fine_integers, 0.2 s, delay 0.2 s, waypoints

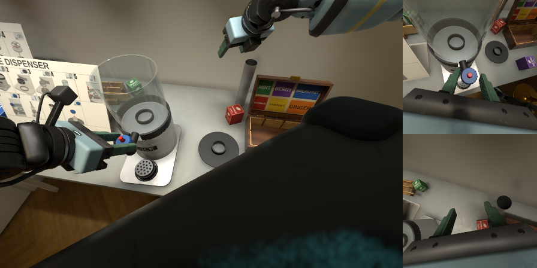R 535 -350 279, 58 -6 -81, -12 -99 -1, 65. L 416 40 216, 29 -55 -78, -88 -47 1, 45. Base. Camera 155 -34 543, 49 -27 -83, -48 -88 0
53548,-35049,27927,29587,-1741,9494,6494,41600,4043,21606,22994,-13714,8036,4529,0,0,0

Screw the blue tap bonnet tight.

53552,-35042,28050,29626,-1557,9578,6494,41608,3903,21689,27068,-7482,9492,4529,-10,-35,3
